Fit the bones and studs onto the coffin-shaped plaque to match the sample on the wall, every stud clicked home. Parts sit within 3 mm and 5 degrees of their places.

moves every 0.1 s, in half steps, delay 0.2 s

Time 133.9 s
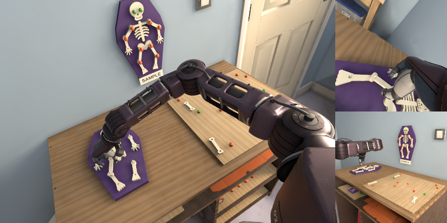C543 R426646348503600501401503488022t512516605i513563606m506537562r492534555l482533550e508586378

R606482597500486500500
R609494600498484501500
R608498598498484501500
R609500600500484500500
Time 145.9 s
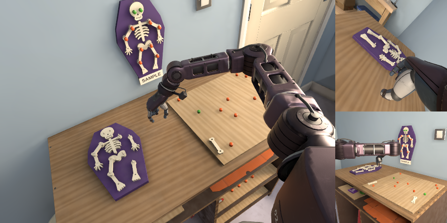C543 R475637388500600500406500466024t513514604i512565606m506537562r492534555l482533550e562589393

R635504535500458500500e580518475
R633508536500458500500e572488475
R619512532499464498500e560472477
R589518524499472498500e536466487
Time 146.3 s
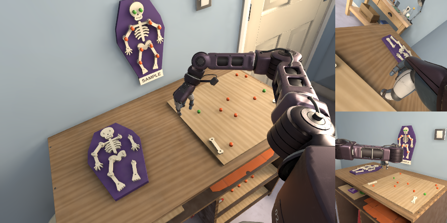C543 R502637395500600500419500441024t513514604i512565606m506537562r492534555l482533550e581594389

R555520516499482498500e517472493
R526516509e504480501
Re498488501
hold
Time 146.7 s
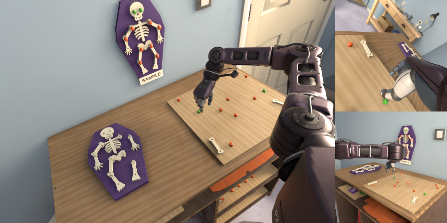C543 R521641400500600500432500426024t513514604i512565606m506537562r492534555l482533550e590589385

hold
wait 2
R497500497
R495500497
hold
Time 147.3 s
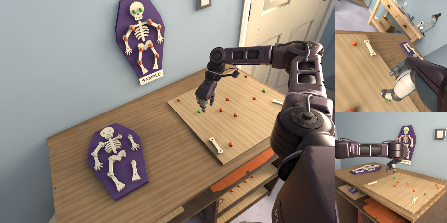C543 R522642401500600500433500426024t513514604i512565606m506537562r492534555l482533550e590587385

R497500499
hold
hold
B498500500
B490498500
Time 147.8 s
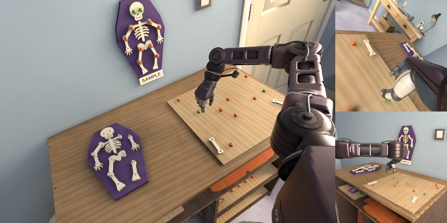C543 R521642401500600500433500426024t513514604i512565606m506537562r492534555l482533550e590587385

B479495499
B468493499
B459491499
B451489498
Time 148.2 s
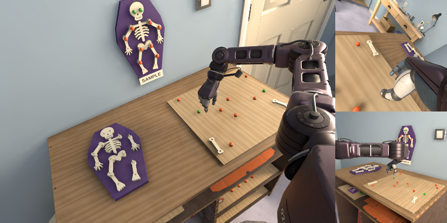C543 R526642401501600500433500426024t513514604i512565606m506537562r492534555l482533550e594587386

B443487498
B438486498
B437486498
B435486498
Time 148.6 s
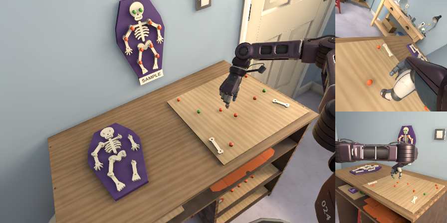C543 R550642404500600500432500426024t513514604i512565606m506537562r492534555l482533550e615587388

B437486498
B439487498
B445488498
B452489498
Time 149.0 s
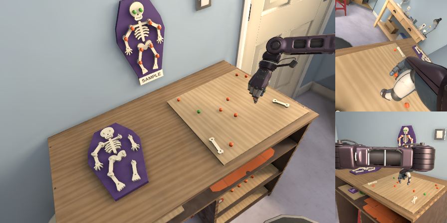C543 R579642408500600500432500427024t513514604i512565606m506537562r492534555l482533550e643587391

B460491499
B469493499
B481496500
B491498500
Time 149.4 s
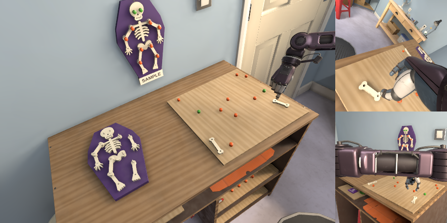C543 R599642410500600500432500427024t513514604i512565606m506537562r492534555l482533550e665587393

hold
hold
hold
hold
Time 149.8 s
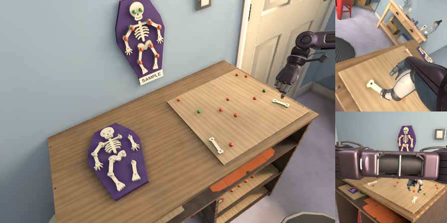C543 R602642410500600500432500427024t513514604i512565606m506537562r492534555l482533550e671587394

hold
hold
hold
R497510499t500504500i500494500
R498524501e491496505
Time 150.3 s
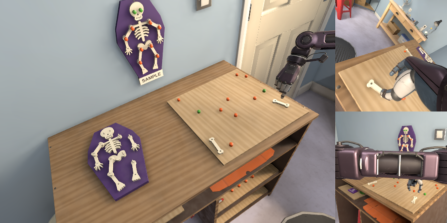C543 R603642410500600500432500427024t513514604i512565606m506537562r492534555l482533550e671587394

R497544503t500504500i500494500e482494508
R497556503t499504500i500494500e480496510
R499556503i500494500
R500544500t500503500i501494500
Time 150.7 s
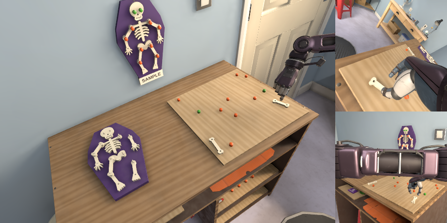C543 R602649411500600500432500427017t513518604i513558606m506537562r492534555l482533550e668587395

R499524498t500504500i500494500
R497510497i500494500
Rt500504500i500494500
Rt500504500i501493500
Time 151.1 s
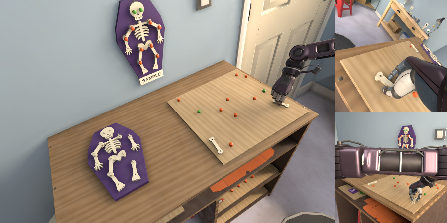C543 R602655411500600500432500427009t512522604i513551606m506537562r492534555l482533550e667587396

Rt500504500i501493499
R500500500t500504500i501493499
Rt500503499
Rt501504499i501494498m500500498r500500499l501500499
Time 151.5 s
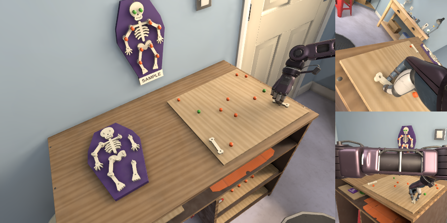C543 R602655411500600500432500427005t512525605i513547606m506537562r492534555l482533550e667587396

Rr500500498l501500498
R499500498500498500500m500500497
Rr500500498
hold
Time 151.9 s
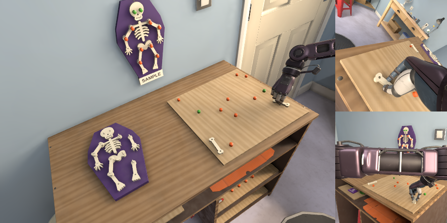C543 R602655411500600500432500427004t513524605i514545606m506537560r492534554l482533548e667587396

hold
R499486498t500504499i500496499l500501499
R497470499
R491452505502504499500t500503499
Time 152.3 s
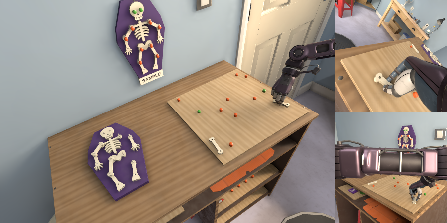C543 R602655411500600500432500426004t513524605i514545606m506537559r492534553l482533548e667587396

R478442517502508499500i501496499
R450446543500520500500l500500501
R423458568498532501500
R403474587500548500500
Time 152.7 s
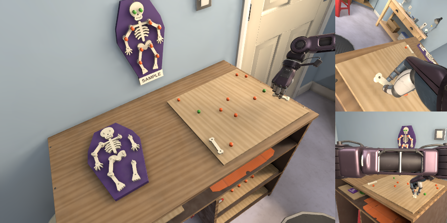C543 R600646414500600501430501429005t512524604i514546606m506537559r492534552l482534547e667586396

R400484590502558499500m500500501
R404490582502570499500r500500501
R412494574503576501500t501503500
R424496564503578501500
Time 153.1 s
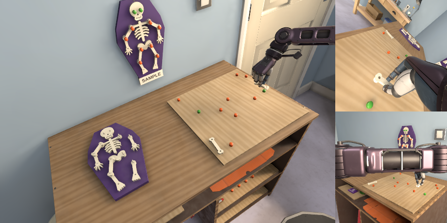C543 R580641432501600499408500462005t512524604i514546606m506537560r492534552l482534548e649587401

R431496555503578501500
R439494546503580501500
R443494539503580501500
R447494531503578501500
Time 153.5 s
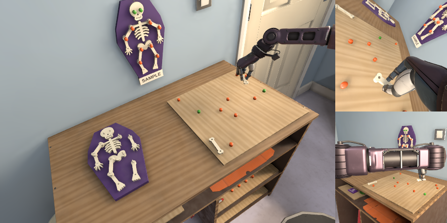C543 R567640443501600499400501507005t513524605i514545606m506537560r492534553l482534548e642587402

R450496526503578501500
R455498523503580501500
R457498518503580501500
R461498510502578499500
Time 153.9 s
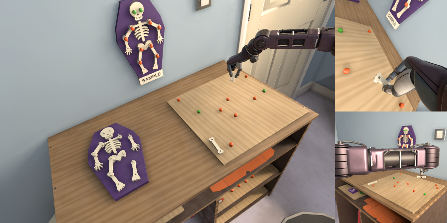C543 R558640449500600499417501556005t513524605i514545606m506537560r492534553l482534548e635588403

R463500503502578499500
R467502494502580499500
R471502486502580499500e422498485
R476504472502578499500
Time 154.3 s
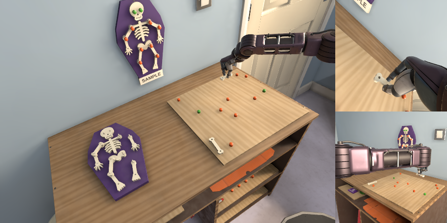C543 R550640451500600499457501590005t513524605i514545606m506537560r492534553l482534548e624590402

R482506462504576499500
R487510458501562497500e441492479
R492508463501546497500
R499500477502528499500
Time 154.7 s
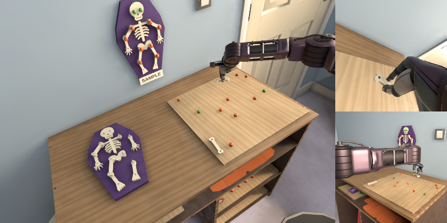C543 R545641446499600500507500600005t513524605i514545606m506537560r492534553l482534548e610590398

R502498487
R503498495500504500500
Re492492496
hold
